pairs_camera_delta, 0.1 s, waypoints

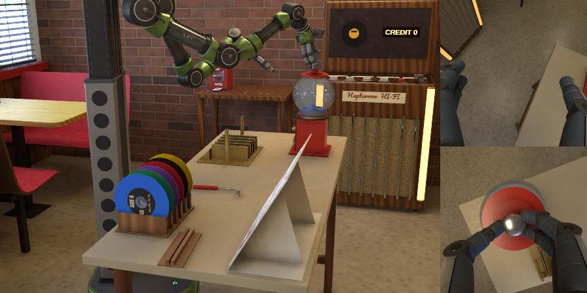R 398 -353 2225, 29 95 9, -53 23 -82, 18, tips 0 -19 144, 12 17 146, -12 16 146. L 248 -401 2671, 75 61 27, 11 28 -95, 126, tips 0 74 145, 12 -72 147, -12 -72 147. Base. Camera 690, -2 -96 -28

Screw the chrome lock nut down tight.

R: position x=+2 y=+0 z=+1 rotation rx=+0.6 ry=+27.7 rz=+6.9 grip=-15 thumb thumb_x=+0 thumb_y=+22 thumb_z=-10 index index_x=+0 index_y=-17 index_z=-7 middle middle_x=+0 middle_y=-17 middle_z=-7 | L: position x=+0 y=+0 z=-1 thumb thumb_x=+0 thumb_y=+0 thumb_z=+0 index index_x=+0 index_y=+0 index_z=+0 middle middle_x=+0 middle_y=+0 middle_z=+0 | base forward=+0 left=+0 turn_left=-0.1
